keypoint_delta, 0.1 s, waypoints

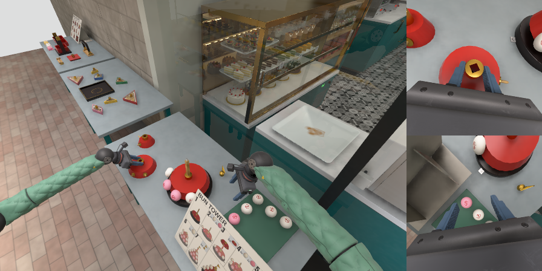R 127 781 476, -37 93 4, -10 -8 99, 72. L -391 939 769, 63 67 39, 53 0 -85, 39. Base. Camera 998, -1 69 72, 100 1 0

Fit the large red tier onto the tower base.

R500500500 L499500501496500507507500490 B500500500
